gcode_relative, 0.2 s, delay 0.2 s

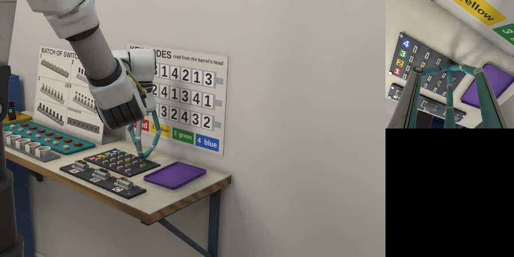R 548 29 28, 0 0 -100, -8 -100 0, 0, tips 0 -8 199, 5 3 199, -5 3 199. Camera -488 -880 524, 79 55 -28, 58 -82 3

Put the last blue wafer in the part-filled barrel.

G91 G1 X-1.3 Y-0.8 Z9.8
